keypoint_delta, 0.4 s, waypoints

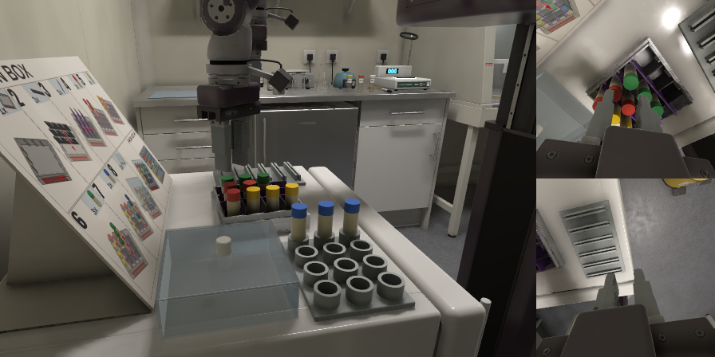R -35 75 822, 0 100 0, -20 0 98, 22. L -60 171 555, 0 100 0, 59 0 81, 30. Base. Camera 276, 0 34 94, 100 0 0

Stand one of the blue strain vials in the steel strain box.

R500500499500500501500499501 L567500427516499481485500518 B500500500
